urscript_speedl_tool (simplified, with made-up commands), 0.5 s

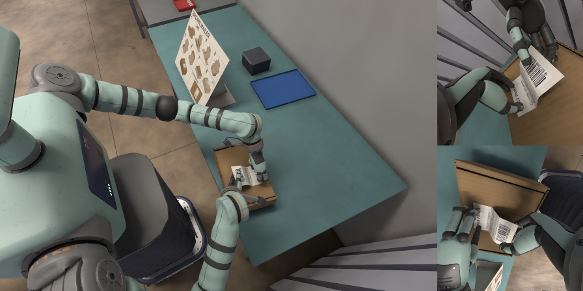R 46 683 274, 23 22 95, -26 95 -16, 15, tips 13 26 104, 17 54 106, 3 53 105. L 119 717 294, 7 100 2, -42 1 91, 36, tips 12 -15 104, 18 -64 105, 3 -63 105. Base. Camera 1589, -2 87 50, 100 3 0

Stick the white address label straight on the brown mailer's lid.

right: speedl(in_tool([0.000, -0.001, -0.001, 0.00, 0.00, 0.00]), a=5)
right: rq_move(208)
right: set_thumb([0.000, 0.000, 0.000])
right: set_index([0.002, -0.003, -0.001])
right: set_middle([0.000, 0.000, 0.000])
left: speedl(in_tool([0.000, 0.000, 0.000, 0.00, 0.00, 0.00]), a=5)
left: rq_move(143)
left: set_thumb([0.000, 0.000, 0.000])
left: set_index([0.000, 0.000, 0.000])
left: set_middle([0.000, 0.000, 0.000])
set_base([0.000, 0.000, 0.000])
